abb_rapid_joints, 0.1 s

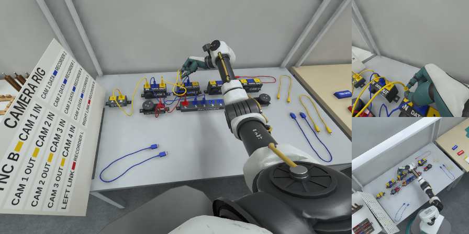R joints 48 35 55 69 -71 1, 640 -398 904, 9 69 -72, 99 -12 1, 0, tips 15 36 124, 17 56 126, 7 45 63, -10 43 56, -22 42 51. Torso joints 311. Base. Head -29 50. Camera 90 -42 1403, 52 -31 -80, -48 -88 3
MoveAbsJ [48.5,34.6,55.5,69.4,-71.3,1.1], vmax, fine, tool0;
g_MoveTo 0.0;
Set_thumb [14.8,36.3,124.3];
Set_index [16.7,56.3,125.9];
Set_middle [6.8,44.7,62.8];
Set_ring [-10.2,42.7,56.0];
Set_little [-22.0,42.0,51.1];
Set_torso [311.1];
Set_base [0.0,0.0,0.0];
Set_head [-28.6,49.7];

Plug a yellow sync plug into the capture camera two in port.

MoveAbsJ [48.1,34.5,55.6,69.0,-70.9,0.9], vmax, fine, tool0;
Set_thumb [17.8,47.4,120.3];
Set_index [17.7,45.3,120.8];
Set_middle [6.7,44.7,62.7];
Set_ring [-10.4,43.0,56.5];
Set_little [-21.6,42.1,51.1];
Set_base [0.1,-0.1,0.0];
